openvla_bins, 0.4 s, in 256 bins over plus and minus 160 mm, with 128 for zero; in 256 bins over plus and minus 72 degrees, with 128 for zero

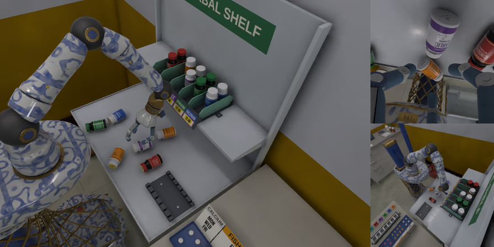R -209 56 1105, -50 72 48, 28 65 -70, 59, tips 0 -38 147, 32 19 147, -32 18 147. Base. Camera 1728, 5 -65 -76

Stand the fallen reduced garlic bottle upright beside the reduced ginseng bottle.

127 140 133 127 141 144 105 128 128 128 128 128 128 128 128 128 128 128 128
